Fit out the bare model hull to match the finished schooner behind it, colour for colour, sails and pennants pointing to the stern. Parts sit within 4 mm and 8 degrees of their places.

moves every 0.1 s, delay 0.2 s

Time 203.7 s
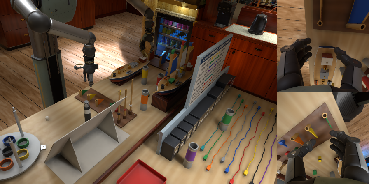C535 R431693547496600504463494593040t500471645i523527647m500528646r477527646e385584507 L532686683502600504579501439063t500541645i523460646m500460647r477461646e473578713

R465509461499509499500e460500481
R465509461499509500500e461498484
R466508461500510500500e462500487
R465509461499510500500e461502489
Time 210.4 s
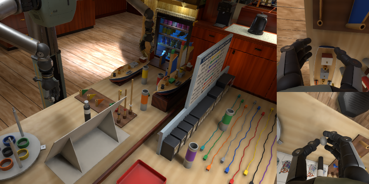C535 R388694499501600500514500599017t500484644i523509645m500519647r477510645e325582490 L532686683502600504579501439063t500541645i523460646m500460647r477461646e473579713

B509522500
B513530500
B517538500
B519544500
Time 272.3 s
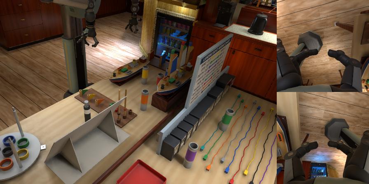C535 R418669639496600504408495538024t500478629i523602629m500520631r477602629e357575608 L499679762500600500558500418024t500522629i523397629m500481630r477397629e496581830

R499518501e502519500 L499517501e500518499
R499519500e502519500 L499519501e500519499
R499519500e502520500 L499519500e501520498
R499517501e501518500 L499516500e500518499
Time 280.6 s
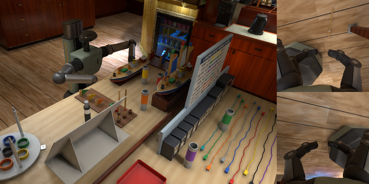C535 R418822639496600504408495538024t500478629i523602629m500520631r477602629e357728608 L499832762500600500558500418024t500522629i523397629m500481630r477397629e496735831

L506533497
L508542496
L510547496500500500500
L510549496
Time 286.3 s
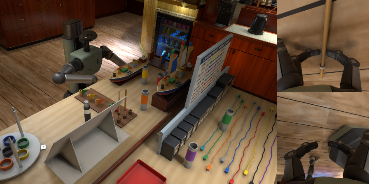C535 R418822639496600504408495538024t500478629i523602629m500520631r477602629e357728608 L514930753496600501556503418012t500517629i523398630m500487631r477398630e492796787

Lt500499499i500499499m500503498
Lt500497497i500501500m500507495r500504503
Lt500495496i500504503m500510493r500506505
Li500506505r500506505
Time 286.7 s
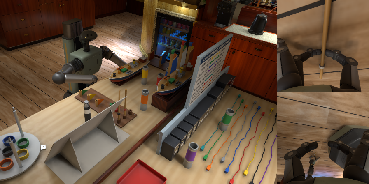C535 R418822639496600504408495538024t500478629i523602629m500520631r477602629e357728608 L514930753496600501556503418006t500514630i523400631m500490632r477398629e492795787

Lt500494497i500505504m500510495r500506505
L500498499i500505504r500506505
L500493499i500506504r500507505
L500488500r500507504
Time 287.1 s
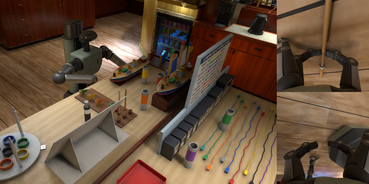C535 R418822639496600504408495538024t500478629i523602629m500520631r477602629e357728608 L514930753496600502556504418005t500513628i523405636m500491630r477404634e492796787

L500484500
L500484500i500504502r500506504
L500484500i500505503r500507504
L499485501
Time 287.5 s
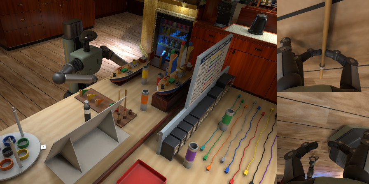C535 R418822639496600504408495538024t500478629i523602629m500520631r477602629e357728608 L514925753496600501556503417005t500513629i523411640m500491630r477412640e494792790

L500490500i500505503m500510494r500503501
Lr500503501
hold
Li500501500r500504502
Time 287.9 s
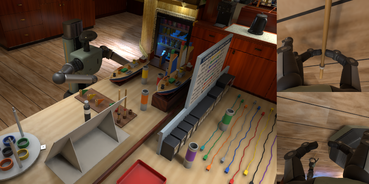C535 R418822639496600504408495538024t500478629i523602629m500520631r477602629e357728608 L514920753496600501556503418005t500513629i523416643m500491630r477419644e496788793

L499498500500499500500
L498490499498493500500
L497481498496486501500i500502501r500501500
L497475498494480502500
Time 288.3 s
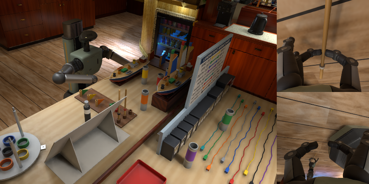C535 R418822639496600504408495538024t500478629i523602629m500520631r477602629e357728608 L514919753496600501558503419005t500513629i523419644m500491630r477422645e496788793

L497473498493477502500
L496471498493477503500
L495470497493478504500
L495469497493476506500e499486529
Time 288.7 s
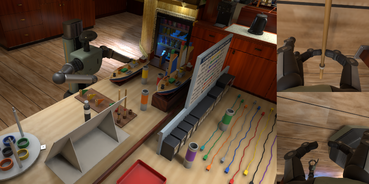C535 R418822639496600504408495538024t500478629i523602629m500520631r477602629e357728608 L513908752495599491580499440004t500513629i523420645m500491630r477423645e498783805

L495467497492473507500
L495465497492473508500
L495465497492474509500
L494464496493474510500
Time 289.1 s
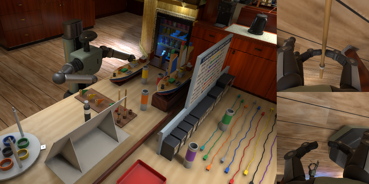C535 R418822639496600504408495538024t500478629i523602629m500520631r477602629e357728608 L511894750493597477597501474004t500513629i523421645m500491630r477423645e497777819

L494463496492473512500
L493462496492471514500
L492462496492470516500
L491461494492472517500
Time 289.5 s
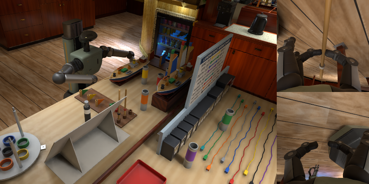C535 R418822639496600504408495538024t500478629i523602629m500520631r477602629e357728608 L508878748490592463598516514004t500513629i523421645m500491630r477423645e493772833

L491462493492474518500
L489462491492473520500
L487462491492473522500
L486462490492474523500
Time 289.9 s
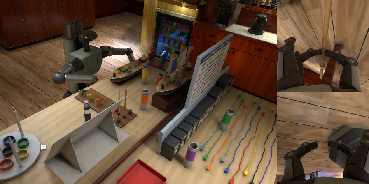C535 R418822639496600504408495538024t500478629i523602629m500520631r477602629e357728608 L505861745486584447576543548004t500513629i523421645m500491630r477423645e487767844

L486463489493477522500
L484463488493478523500
L483464487493478524500
L482467487493479527500
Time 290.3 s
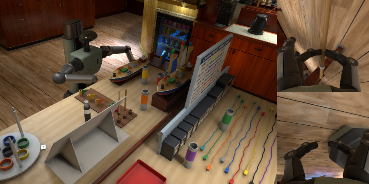C535 R418822639496600504408495538024t500478629i523602629m500520631r477602629e357728608 L498845740483572432535569564004t500513629i523421645m500491630r477423645e482764852

L482467486492479529500
L481468486492481529500
L481469485493483528500
L481470485493485528500
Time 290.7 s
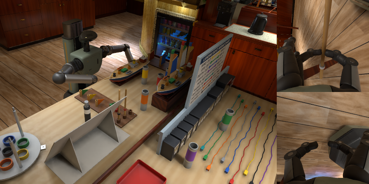C535 R418822639496600504408495538024t500478629i523602629m500520631r477602629e357728608 L491830734481556419484579559004t500513629i523421645m500491630r477423645e477761857

L482470486493487529500
L482471487493488528500
L482472486493490526500
L483473487494491526500
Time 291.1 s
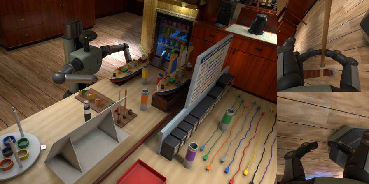C535 R418822639496600504408495538024t500478629i523602629m500520631r477602629e357728608 L483816727479538410440568543004t500513629i523421645m500491630r477423645e474760860

L484474487494493526500
L484476488494494525500
L484477489494495523500e504502496
L486478490495496523500
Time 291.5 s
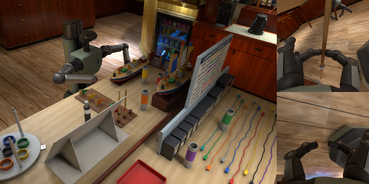C535 R418822639496600504408495538024t500478629i523602629m500520631r477602629e357728608 L475804721479521405414542529004t500513629i523421645m500491630r477423645e474760860

L487478489494497522500
L487481490495498520500
L488483492495499518500
L493489495497500511500
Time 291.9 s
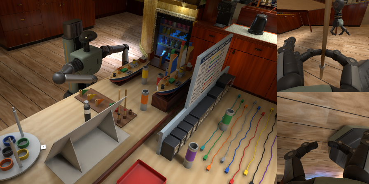C535 R418822639496600504408495538024t500478629i523602629m500520631r477602629e357728608 L469795716479506402403512521004t500513629i523421645m500491630r477423645e475762859

hold
hold
hold
hold
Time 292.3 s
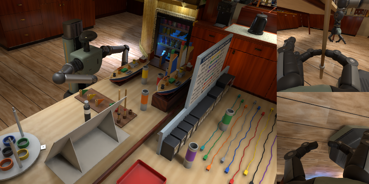C535 R418822639496600504408495538024t500478629i523602629m500520631r477602629e357728608 L467791714479500402402500521004t500513629i523421645m500491630r477423645e477764857

hold
R500497500 L499497501
R500493500e501494500 L499493501e500494500
R499489500e501488500 L500489500e500489500
R499485500e501484500 L500485500e500485499
R499482501e501482500 L499482500e500482500
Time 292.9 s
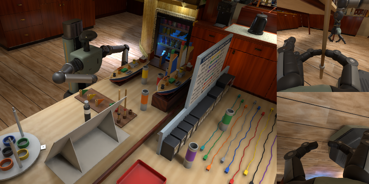C535 R418820639496600504408495538024t500478629i523602629m500520631r477602629e357727609 L467789714479500402402500521004t500513629i523421645m500491630r477423645e476763858

R500477500e501479500 L500477500e500479500
R500473500e500477500 L500473500e500477500
R500472500e499476501 L499472501e500476501
R499478501e500480500 L499478501e500480500
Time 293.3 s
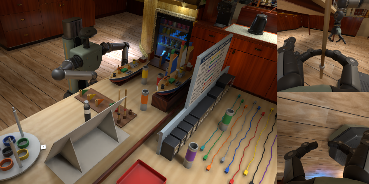C535 R418811639496600504408495538024t500478629i523602629m500520631r477602629e357719608 L467780714479500402402500521004t500513629i523421645m500491630r477423645e476755858

R499480500e501481500 L500480500e500481500
R500479500e501479500 L500479500e500480499
R500478500e501479500 L499478500e500479500
R499478500e501479500 L499478501e500479500
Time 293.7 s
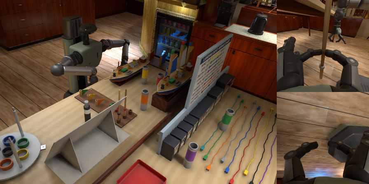C535 R418801639496600504408495538024t500478629i523602629m500520631r477602629e357710609 L467770714479500402402500521004t500513629i523421645m500491630r477423645e476745858

R499479500e501479500 L500479500e501479499
R500479501e501479500 L500478500e501479499
R500480501e501480500 L499479500e500480500
R499478500e501479500 L499478501e500480500
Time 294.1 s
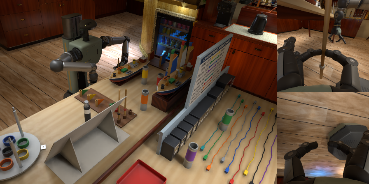C535 R418792639496600504408495538024t500478629i523602629m500520631r477602629e357700609 L467761714479500402402500521004t500513629i523421645m500491630r477423645e476736858

R499478500e501479500 L499479501e500479500
R500478500e501479500 L500479500e501479499
R500478500e501479500 L500478500e501480499
R500479500e501479500 L499478500e500480500
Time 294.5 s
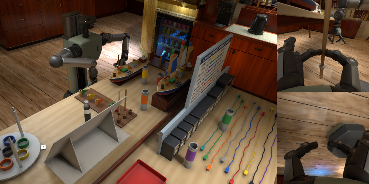C535 R418782639496600504408495538024t500478629i523602629m500520631r477602629e357691609 L467752714479500402402500521004t500513629i523421645m500491630r477423645e476727858

R499479501e501479500 L499479501e500480500
R499481501e501480500 L499481501e501481499
R499482500e501482500 L500482500e501482499
R500480500e501481500 L500480500e500481499
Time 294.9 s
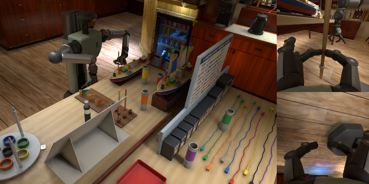C535 R418773639496600504408495538024t500478629i523602629m500520631r477602629e357682609 L467743714479500402402500521004t500513629i523421645m500491630r477423645e476718858

R500478500e501479500 L499478500e500480500
R499478500e501479500 L499478501e500479500
R499479501e501479500 L499479501e500479500
R499479501e501479500 L499479500e501479499
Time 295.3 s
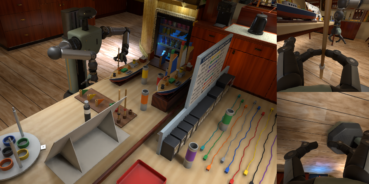C535 R418765639496600504408495538024t500478629i523602629m500520631r477602629e357674609 L467734714479500402402500521004t500513629i523421645m500491630r477423645e476709858

R499479500e501479500 L499479500e501480499
R499482500e502480500 L500481500e501481499
R500485500e503482499 L500485501e501483499
R500490501e502488500 L499490501e500487499
